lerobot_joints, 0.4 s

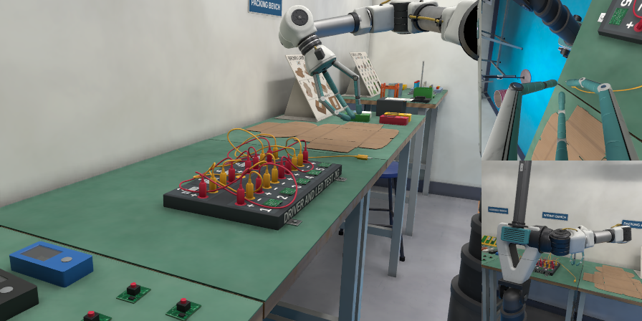R joints 116 59 -115 101 -58 106 -130, 366 -262 926, -59 3 -81, 80 -15 -59, 23, tips 0 -18 200, 16 9 200, -15 9 200. Torso joints 252. Base. Camera 107 947 1102, 42 -87 -25, -90 -44 1
{"j1.pos": 115.8, "j2.pos": 58.5, "j3.pos": -114.8, "j4.pos": 100.7, "j5.pos": -57.9, "j6.pos": 106.2, "j7.pos": -130.0, "grip.pos": 13, "thumb_x.pos": 0.0, "thumb_y.pos": -17.9, "thumb_z.pos": 199.6, "index_x.pos": 15.6, "index_y.pos": 9.3, "index_z.pos": 199.8, "middle_x.pos": -15.4, "middle_y.pos": 8.9, "middle_z.pos": 199.5, "t1.pos": 251.8, "forward.pos": 0.0, "left.pos": 0.0, "turn_left.pos": 0.0}

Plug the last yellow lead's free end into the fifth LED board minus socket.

{"j1.pos": 105.7, "j2.pos": 57.5, "j3.pos": -117.0, "j4.pos": 95.1, "j5.pos": -60.4, "j6.pos": 105.2, "j7.pos": -142.5, "grip.pos": 13, "thumb_x.pos": 0.0, "thumb_y.pos": -18.6, "thumb_z.pos": 199.3, "index_x.pos": 16.1, "index_y.pos": 9.0, "index_z.pos": 199.6, "middle_x.pos": -15.3, "middle_y.pos": 8.8, "middle_z.pos": 199.6, "t1.pos": 252.6, "forward.pos": -0.1, "left.pos": 0.0, "turn_left.pos": 0.0}
